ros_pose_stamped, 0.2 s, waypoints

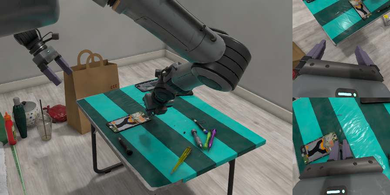R 469 -98 39, 35 53 -77, 83 -55 0, 13. L 365 259 117, 27 -58 -76, -90 -43 0, 94. Base. Camera -360 -697 637, 70 53 -47, 60 -80 0
right_pose: {position: {x: 0.4689, y: -0.0979, z: 0.0389}, orientation: {x: -0.829, y: -0.445, z: -0.300, w: 0.161}}
right_gripper: {position: 0.0133}
left_pose: {position: {x: 0.3655, y: 0.2594, z: 0.1166}, orientation: {x: 0.793, y: -0.503, z: 0.289, w: 0.184}}
left_gripper: {position: 0.0940}
base: {forward: 0.0000, left: 0.0000, turn_left: 0.000}

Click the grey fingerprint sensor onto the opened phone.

right_pose: {position: {x: 0.4476, y: -0.0653, z: 0.0399}, orientation: {x: -0.785, y: -0.518, z: -0.284, w: 0.188}}
right_gripper: {position: 0.0105}
left_pose: {position: {x: 0.3656, y: 0.2599, z: 0.1170}, orientation: {x: 0.793, y: -0.503, z: 0.289, w: 0.184}}
base: {forward: 0.0000, left: 0.0001, turn_left: 0.000}
